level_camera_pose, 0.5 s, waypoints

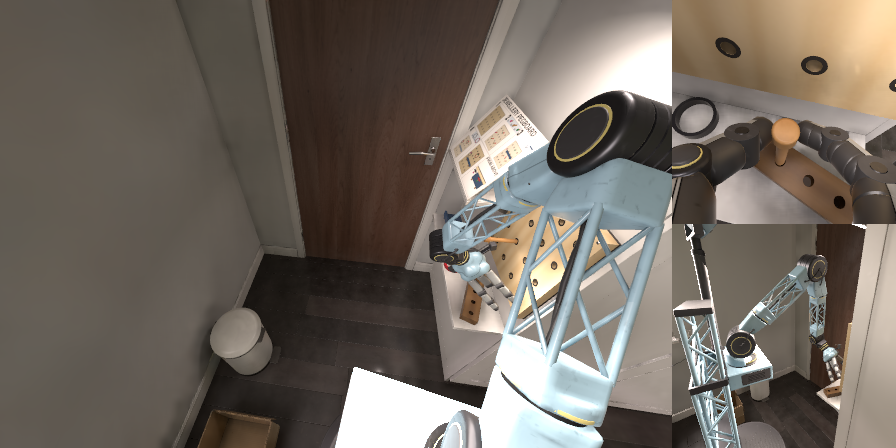R 545 779 489, 78 62 3, 5 -1 -100, 16, tips 0 -20 175, 30 113 166, 0 19 177, -30 112 167. Base. Camera 938, 0 73 69, 100 0 0
R636695372578562503505499400016t500500500i500500500m500500500r500500500 B500500500

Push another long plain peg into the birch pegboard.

R629686370578562508535467412001t500525488i500485509m500462480r500488506
